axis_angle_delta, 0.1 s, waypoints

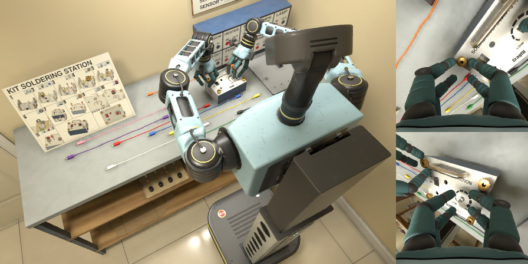R 530 -140 93, -15 48 -87, 25 -83 -50, 23, tips 19 -19 131, 19 20 131, -19 19 131, -19 -19 131. L 550 -9 86, -5 -4 -100, -75 -66 7, 20, tips 19 18 131, 19 -18 131, -19 -17 131, -19 18 131. Base. Camera -211 353 963, 51 -20 -84, -43 -90 -5

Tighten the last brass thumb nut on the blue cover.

right position: 0.0 0.0 -1.4; rotation: 0.63 -0.08 0.77 0.4; gripper: 4.0; index: 0.0 1.7 0.3; middle: 0.0 2.9 0.3; ring: 0.0 0.1 0.0
left position: -0.1 -0.3 -0.1; rotation: -0.01 0.11 0.99 14.1; thumb: 0.0 0.0 0.0; index: 0.0 0.0 0.0; middle: 0.0 -0.1 0.0; ring: 0.0 0.1 0.0
base: 0.0 0.0 0.0
